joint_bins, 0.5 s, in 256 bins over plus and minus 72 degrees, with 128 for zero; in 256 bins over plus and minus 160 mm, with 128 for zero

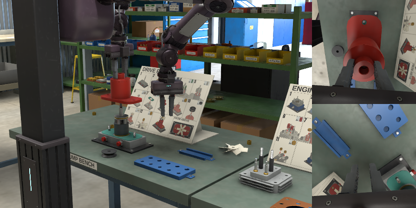R joints 83 58 -125 126 -57 -26 96, 286 -221 162, 0 0 -100, -83 56 1, 20. L joints 104 6 -111 128 -67 -1 114, 258 1 285, 0 0 -100, 100 -7 0, 35. Torso joints 920. Base. Camera -908 -1270 574, 71 66 -23, 68 -74 -1

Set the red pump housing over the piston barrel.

128 128 128 128 128 128 128 46 112 121 109 114 140 110 118 53 129 128 128 128
